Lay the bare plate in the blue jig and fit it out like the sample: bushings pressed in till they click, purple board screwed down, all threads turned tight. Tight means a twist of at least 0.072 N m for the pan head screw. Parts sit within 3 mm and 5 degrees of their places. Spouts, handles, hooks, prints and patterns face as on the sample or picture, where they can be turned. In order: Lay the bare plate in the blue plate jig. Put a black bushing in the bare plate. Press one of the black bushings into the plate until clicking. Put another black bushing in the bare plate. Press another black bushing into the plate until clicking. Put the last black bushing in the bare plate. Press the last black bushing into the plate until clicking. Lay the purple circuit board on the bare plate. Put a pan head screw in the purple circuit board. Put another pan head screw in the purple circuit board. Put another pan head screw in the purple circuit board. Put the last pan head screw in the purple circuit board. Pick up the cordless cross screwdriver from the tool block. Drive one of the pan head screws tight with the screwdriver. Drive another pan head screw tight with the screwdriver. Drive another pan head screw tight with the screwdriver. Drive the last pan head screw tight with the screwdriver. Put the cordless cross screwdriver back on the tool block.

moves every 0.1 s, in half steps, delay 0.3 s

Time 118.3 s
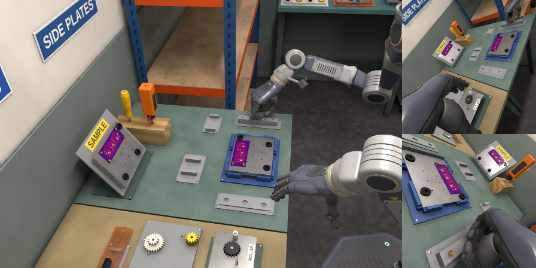C540 R537712525494600498408494461000t518534606i519554608m506543571r490541564l479539558e636685526 L542658375500600500569500428096t515512623i521394624m504394625r487393622l472396602e599670351

R443496431
R438498425e440484516
R437498421
R442500430
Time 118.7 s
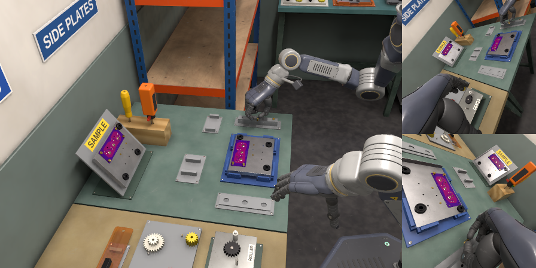C540 R530709516495600498408494460000t518534606i519554608m506543571r490541564l479539558e630684529 L543658375500600500569500428096t515512623i521394624m504394625r487393622l472396602e599670351

R453502441
R468506460499500503500
R487512481
R498512494
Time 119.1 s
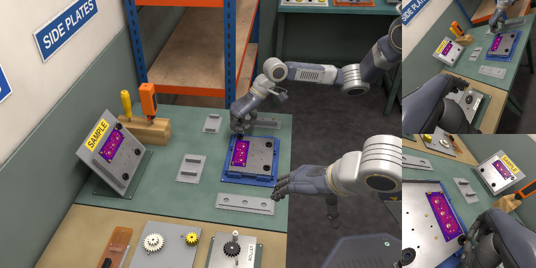C540 R516709500495600498408494460000t518534606i519554608m506543571r490541564l479539558e616680531 L542658375500600500569500428096t515512623i521394624m504394625r487393622l472396602e599670351

hold
hold
hold
R503504501
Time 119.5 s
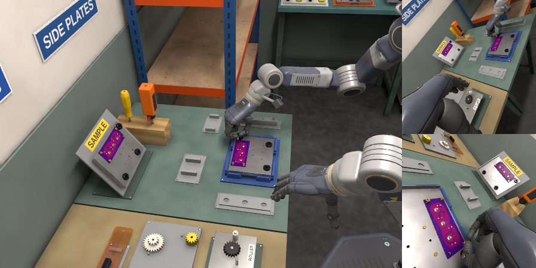C540 R513712496494600497408493460000t518534606i519554608m506543571r490541564l479539558e612680530 L543658375500600500569500428096t515512623i521394624m504394625r487393622l472396602e599670351

R503510501
R503512501
R501510502
R501508502
R502504499
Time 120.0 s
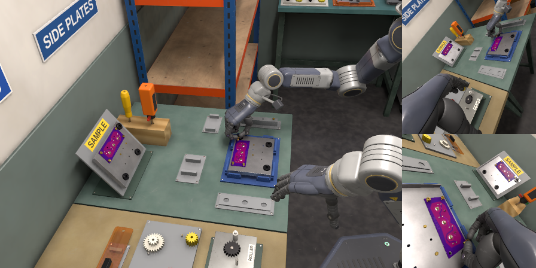C540 R513713496494600497408493460000t518534606i519554608m506543571r490541564l479539558e612681529 L543658375500600500569500428096t515512623i521394624m504394625r487393622l472396602e599670351

R502502499
hold
hold
Rt500501500i500499500
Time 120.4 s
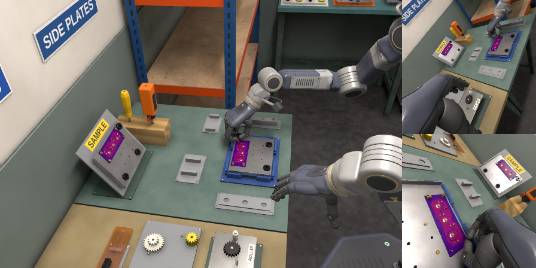C540 R513715496494600497408493460000t518535606i519554608m506543571r490541564l479539558e613681529 L543658375500600500569500428096t515512623i521394624m504394625r487393622l472396602e599670351

hold
Rt500499500i500501500
Rt500497500i500502500
Rt500496500i499504499
Rt500495500i499505500
Rt500494502i499507500m500500501r500500501l500500501
Rt500495501m500500502r500500502
Rl500500502
Rm500500502
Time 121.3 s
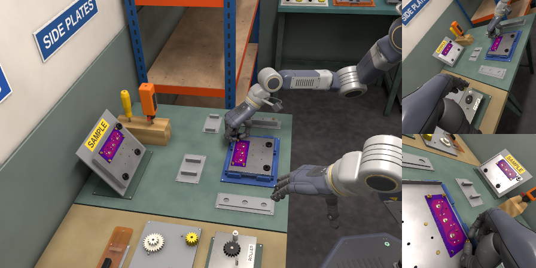C540 R513715496494600497408493460004t517531606i518557607m506543571r490541564l479539558e612681529 L542658375500600500569500428096t515512623i521394624m504394625r487393622l472396602e599670351

Rt500498501i500501500
R503490501
R505482502
R512474510t500502500
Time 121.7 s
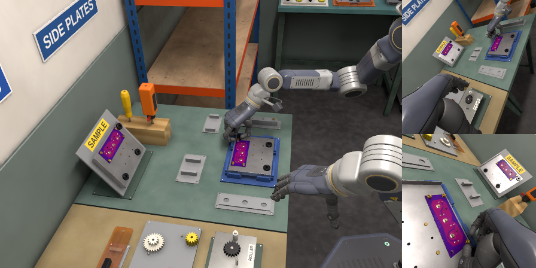C540 R513715496494600497408493460010t517528606i518563608m506543574r490541566l478539560e612681529 L543658375500600500569500428096t515512623i521394624m504394625r487393622l472396602e599670351

R527474520t500504500e517498513
R550482537
R569494554
R577498559
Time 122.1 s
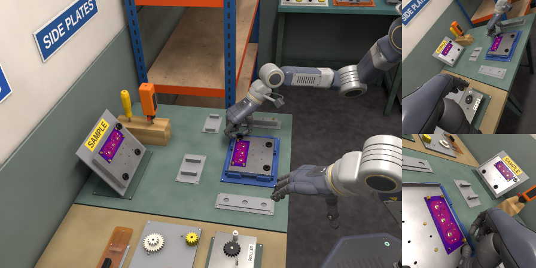C540 R514711498494600497408493460011t517528607i518563608m506543574r490541566l478539560e613681529 L542658375500600500569500428096t515512623i521394624m504394625r487393622l472396602e599670351

R577498559
R575500560501498497500e561512480
R574502558
R565500551e537518461
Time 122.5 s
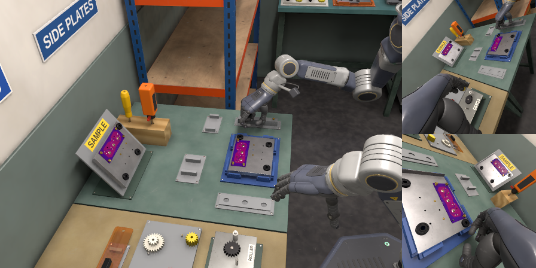C540 R531709511493600497408493461008t517530607i518563608m506543574r490541566l478539560e630685526 L543658375500600500569500428096t515512623i521394624m504394625r487393622l472396602e599670351

R553500540e516522450
R532506524e504516458
R514512510e497508475
R503510503
